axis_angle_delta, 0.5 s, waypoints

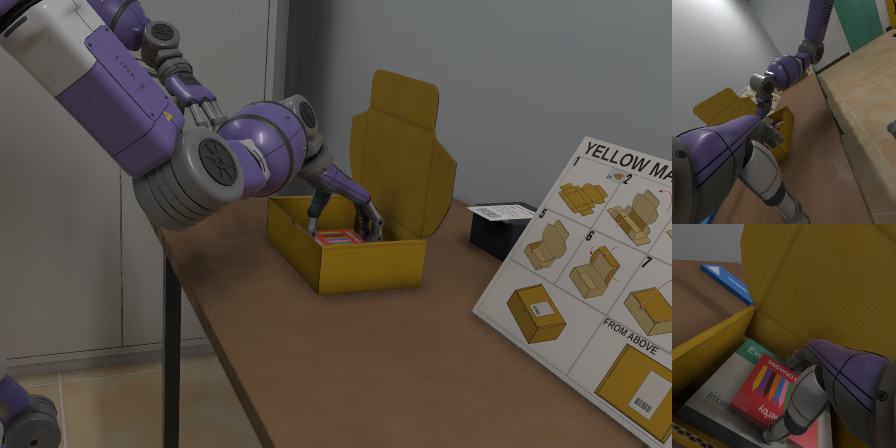R 558 2 794, 0 0 -100, 100 0 0, 84, tips 14 -1 124, 21 97 125, 4 98 126, -12 98 121. L 375 263 892, 9 -23 -97, -34 91 -24, 96, tips 15 12 123, 21 -106 124, 4 -106 125, -13 -107 122. Base. Camera 108 -989 1172, 39 87 -31, 92 -38 8

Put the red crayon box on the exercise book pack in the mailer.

right position: 0.0 0.0 0.0; gripper: 9.0; thumb: 0.0 -0.4 0.1; index: 0.0 0.3 0.0; middle: 0.0 0.3 0.0; ring: 0.0 0.3 0.0
left position: 0.0 0.0 0.0; thumb: 0.0 0.0 0.0; index: 0.0 0.0 0.0; middle: 0.0 0.0 0.0; ring: 0.0 0.0 0.0
